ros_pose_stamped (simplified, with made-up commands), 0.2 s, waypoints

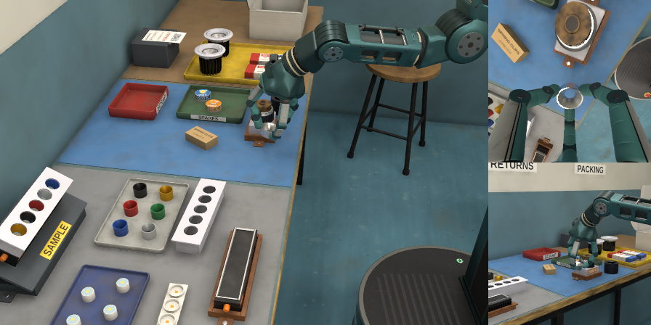R 539 22 75, 20 0 -98, -93 31 -19, 37, tips 0 -26 152, 23 13 152, -24 14 152. Base. Camera 574 1070 736, 2 -81 -59, -100 -2 0
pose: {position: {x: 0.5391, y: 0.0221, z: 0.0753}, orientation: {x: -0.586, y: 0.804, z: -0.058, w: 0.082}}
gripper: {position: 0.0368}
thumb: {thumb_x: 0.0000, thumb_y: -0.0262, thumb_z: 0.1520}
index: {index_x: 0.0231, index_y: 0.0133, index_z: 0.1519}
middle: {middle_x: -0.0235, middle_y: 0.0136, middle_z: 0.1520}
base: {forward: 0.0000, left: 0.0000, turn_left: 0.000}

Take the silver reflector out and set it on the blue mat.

pose: {position: {x: 0.5367, y: 0.0340, z: 0.0470}, orientation: {x: -0.600, y: 0.800, z: -0.017, w: 0.020}}
gripper: {position: 0.0220}
thumb: {thumb_x: 0.0000, thumb_y: -0.0171, thumb_z: 0.1486}
index: {index_x: 0.0110, index_y: 0.0069, index_z: 0.1473}
middle: {middle_x: -0.0113, middle_y: 0.0060, middle_z: 0.1467}
base: {forward: -0.0001, left: 0.0000, turn_left: 0.000}
